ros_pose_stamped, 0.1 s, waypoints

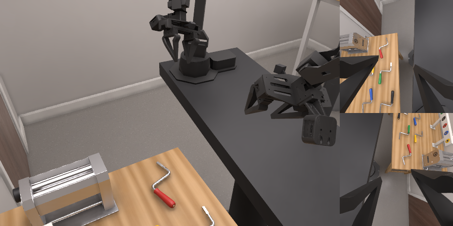R 261 -156 1090, 19 55 -82, 85 32 42, 55. L 227 185 1124, 22 -49 -84, -93 15 -33, 66. Camera 582 570 1511, -28 -73 -62, -93 37 -1
right_pose: {position: {x: 0.2608, y: -0.1562, z: 1.0905}, orientation: {x: -0.501, y: -0.810, z: -0.297, w: 0.064}}
right_gripper: {position: 0.0554}
left_pose: {position: {x: 0.2266, y: 0.1853, z: 1.1237}, orientation: {x: 0.591, y: -0.756, z: 0.273, w: 0.067}}
left_gripper: {position: 0.0660}

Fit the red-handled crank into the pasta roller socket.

right_pose: {position: {x: 0.2885, y: -0.1155, z: 1.0496}, orientation: {x: -0.352, y: -0.901, z: -0.253, w: 0.007}}
right_gripper: {position: 0.0474}
